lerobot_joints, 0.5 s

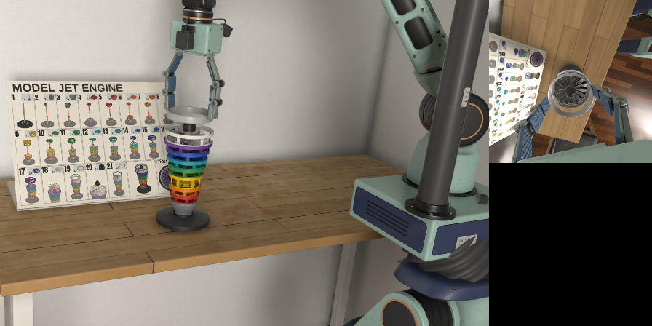R joints -66 29 -24 82 12 71 99, 378 411 1027, 1 0 -100, -84 -54 -1, 100. Torso joints 313. Base. Camera -768 911 1300, 83 -47 -30, -46 -88 10
{"j1.pos": -66.4, "j2.pos": 29.0, "j3.pos": -24.0, "j4.pos": 82.2, "j5.pos": 11.8, "j6.pos": 70.9, "j7.pos": 98.9, "grip.pos": 73, "t1.pos": 313.3, "forward.pos": 0.0, "left.pos": 0.0, "turn_left.pos": 0.0}

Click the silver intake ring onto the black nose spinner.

{"j1.pos": -66.0, "j2.pos": 30.6, "j3.pos": -23.3, "j4.pos": 85.5, "j5.pos": 12.5, "j6.pos": 66.2, "j7.pos": 98.2, "grip.pos": 66, "t1.pos": 313.3, "forward.pos": -0.1, "left.pos": 0.2, "turn_left.pos": 0.0}
